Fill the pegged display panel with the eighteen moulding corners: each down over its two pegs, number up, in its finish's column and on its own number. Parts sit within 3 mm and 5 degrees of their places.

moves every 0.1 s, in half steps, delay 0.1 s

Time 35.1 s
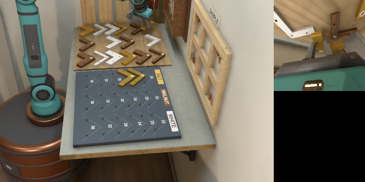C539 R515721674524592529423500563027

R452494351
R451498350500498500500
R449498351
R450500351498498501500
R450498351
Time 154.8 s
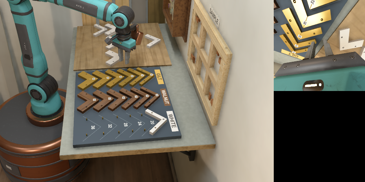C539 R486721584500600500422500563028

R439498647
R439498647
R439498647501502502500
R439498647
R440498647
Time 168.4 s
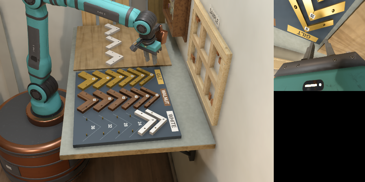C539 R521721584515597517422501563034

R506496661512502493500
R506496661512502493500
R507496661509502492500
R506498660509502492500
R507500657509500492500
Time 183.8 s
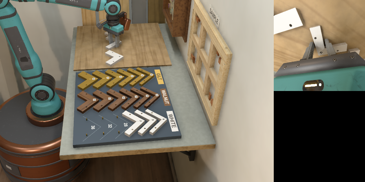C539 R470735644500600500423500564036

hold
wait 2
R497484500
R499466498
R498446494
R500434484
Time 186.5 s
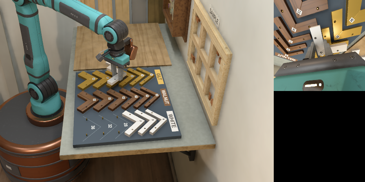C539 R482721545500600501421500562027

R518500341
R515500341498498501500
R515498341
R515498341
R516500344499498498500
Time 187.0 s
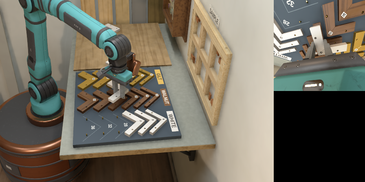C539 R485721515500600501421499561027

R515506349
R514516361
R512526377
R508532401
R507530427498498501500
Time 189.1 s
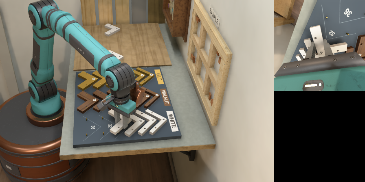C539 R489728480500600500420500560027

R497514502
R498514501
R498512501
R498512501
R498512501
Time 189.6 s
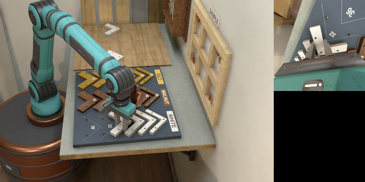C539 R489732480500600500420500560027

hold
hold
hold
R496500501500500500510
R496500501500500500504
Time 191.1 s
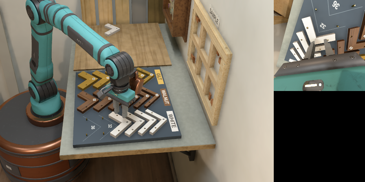C539 R488722491500600500420500560031

R480492658
R478496660
R477496661
R478498663502502499500
R478496663
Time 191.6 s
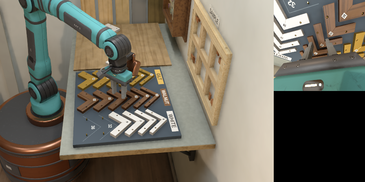C539 R485721520499600500420500561042

R478498663
R478496661
R478498661
R478496661
R480498663502502499500
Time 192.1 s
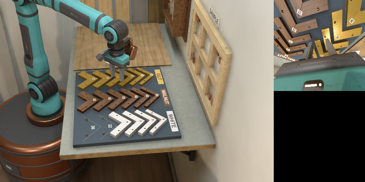C539 R481721550500600500421500561042

R480496663
R480498663
R478498663
R478498663
R478496663500502500500
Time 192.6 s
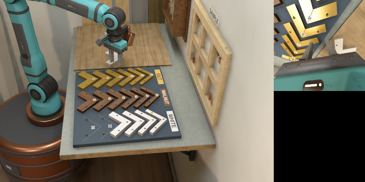C539 R477721581500600500422500562042

R480496661
R480496661
R479498663
R480498663
R480498663
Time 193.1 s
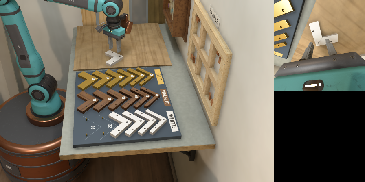C539 R474721611500600499422501563042

R480498663
R480498663503502500500
R480496663
R480496663
R479496661
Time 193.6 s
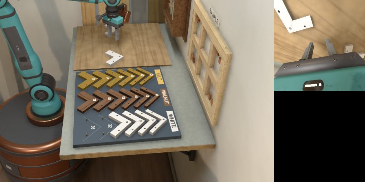C539 R470721641500600499423500563042

R481500660
R482504655502502499500
R483512643
R485520626
R488524601
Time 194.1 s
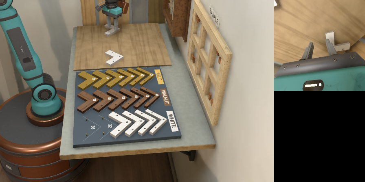C539 R467722670500600499423501564042

R490524576
R494518549503500500500
R497512528
hold
hold
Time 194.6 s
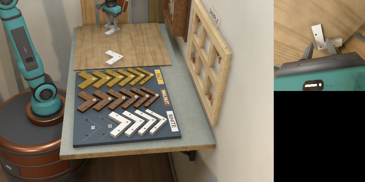C539 R465726682500600499423500564042

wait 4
R499498498
R499500496
hold
hold
R499498498
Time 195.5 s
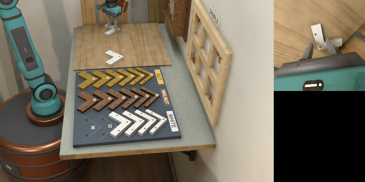C539 R466727682500600500423500564042

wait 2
R498512501
R498524501
R498536501
R499540498
R499534498
R499528498
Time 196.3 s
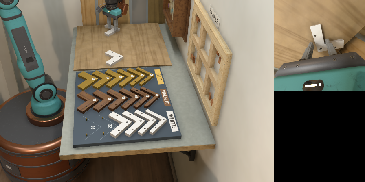C539 R466731682500600500423500564042

R499516498
hold
hold
hold
R497500500500500500460
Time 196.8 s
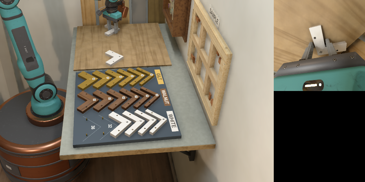C539 R466735682500600500423500564042

R497500500500500500460
R497498500500500500460
R499498498
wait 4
R499484498
R499466498
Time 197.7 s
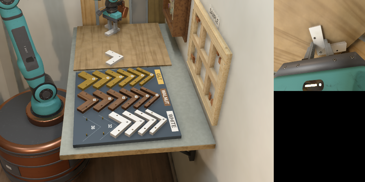C539 R466735682500600500423500564031

R498446494
R497434484
R500434459
R501442429
R503456394
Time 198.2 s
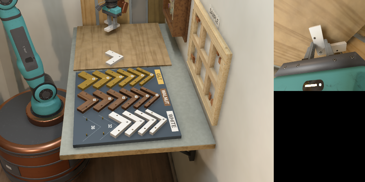C539 R466726679500600500423500564031

R504470367
R505484350
R505492340499498498500
R505496337
R504498336
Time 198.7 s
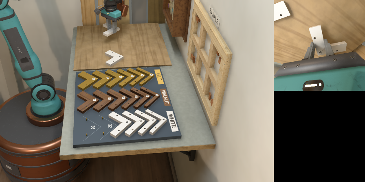C539 R467721654500600501423499564031

R505498336
R505500336
R505500336
R504498334498498501500
R504498334
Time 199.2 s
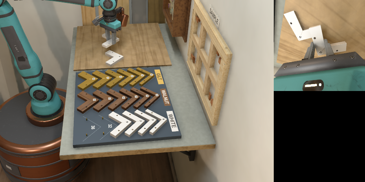C539 R468721624500600501423500563031

R504498334
R503500335
R504500335497498500500
R504498335
R506500334
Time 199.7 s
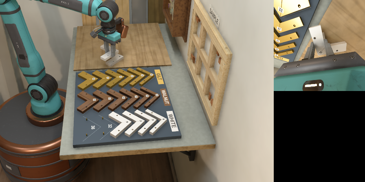C539 R469721594500600501422499562031

R505498335
R505498333
R504498334
R504500334497498500500
R505500335
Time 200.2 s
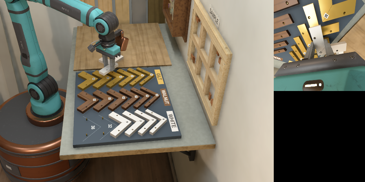C539 R471721563500600501422500562031

R505500335
R506498335
R505500337
R505498337498498501500
R505498337
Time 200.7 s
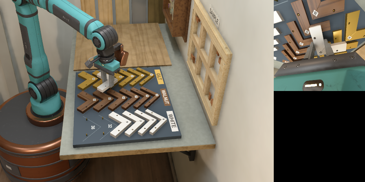C539 R472721532501600501421500561031

R504498335
R503500336
R503502339
R504506344
R505516358
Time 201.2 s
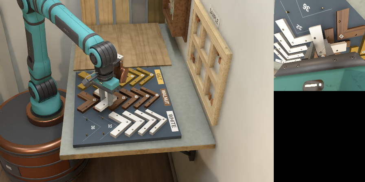C539 R473721502500600501420499561031

R504526374497498500500
R502530400
R500530424
R498524451
R500514473
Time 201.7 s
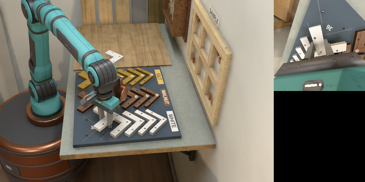C539 R474726480500600500420500560031

R500508487
R499502496
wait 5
R497496502
hold
hold
R497498502
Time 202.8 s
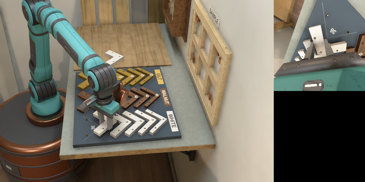C539 R474728478500600500420500560031

R497502502
R497508502
R498512501
R497512500
R497512500
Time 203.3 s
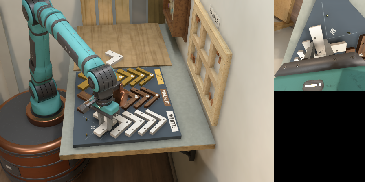C539 R474730478500600500420500560031

R497512502
R497514502
R497512502
R498508501
hold
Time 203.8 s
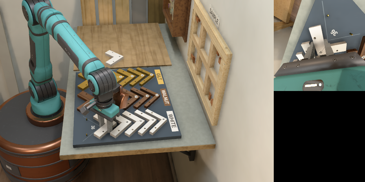C539 R474733478500600500420500560031

hold
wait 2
R498500501500500500510
R498500501500500500504
hold
hold
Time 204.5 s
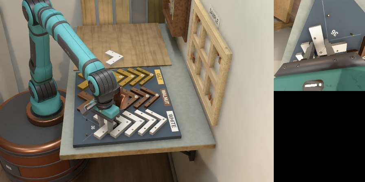C539 R474733478500600500420500560035

R497492502
R497476502
R497460502
R498446507
R496444518500500500511
R497448542
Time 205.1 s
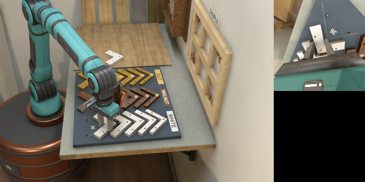C539 R474729478500600500420500560035

R497456572
R498468607
R499476631
R498486647
R498492654
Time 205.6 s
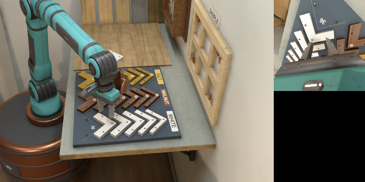C539 R474722491500600500420500560046

R497496655502502499500
R496498658
R496498658
R496496659
R496496659
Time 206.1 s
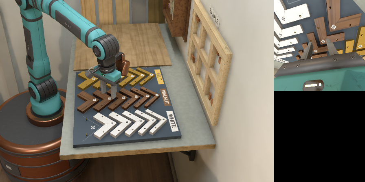C539 R474721520500600500421500561046

R496496659
R498498658
R496498656
R496498656
R498498658
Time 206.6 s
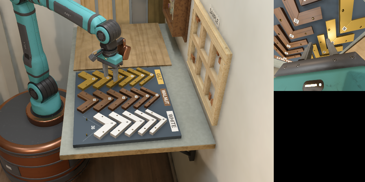C539 R474721550500600500421500561046

R498498658
R498498658
R498500655
R497504651
R497512638502502499500
